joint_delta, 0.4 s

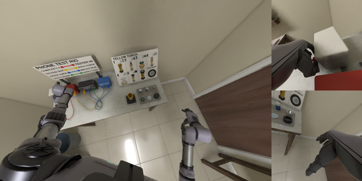R joints -18 15 121 10 -65 9, 380 -326 131, 0 0 -100, 100 0 0, 96, tips 15 -12 123, 26 105 124, 5 106 125, -16 106 122, -40 102 103. L joints 8 41 38 6 -65 125, 243 774 30, 13 13 -98, 74 -67 1, 0, tips 13 -38 106, 22 -62 110, 5 -45 63, -12 -43 56, -28 -40 50. Torso joints 589. Base. Head 17 69. Camera 212 16 876, 35 11 -93, 30 -96 0

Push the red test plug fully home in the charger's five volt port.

R502501499501500500500t500500500 L468504544509498503500t507483490i498522485m500500501r500500500l500500500 B500500500
